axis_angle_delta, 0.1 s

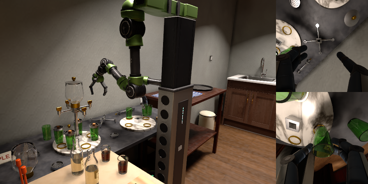R 215 -68 125, -30 -15 -94, 45 -89 0, 46, tips 0 -31 145, 12 32 147, -12 32 147. L 412 251 256, 0 0 -100, 82 58 0, 79, tips 0 49 146, 12 -47 147, -12 -47 147. Base. Camera -770 1061 608, 67 -71 -23, -72 -69 2

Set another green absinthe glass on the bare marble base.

right position: -1.4 0.1 -0.3; rotation: 0.09 0.15 0.98 2.9; gripper: 3.1; thumb: 0.0 1.4 -0.3; index: 0.0 -1.2 -0.2; middle: 0.0 -1.0 -0.2
left position: 0.0 0.0 0.0; gripper: 7.9; thumb: 0.0 0.0 0.0; index: 0.0 0.0 0.0; middle: 0.0 0.0 0.0
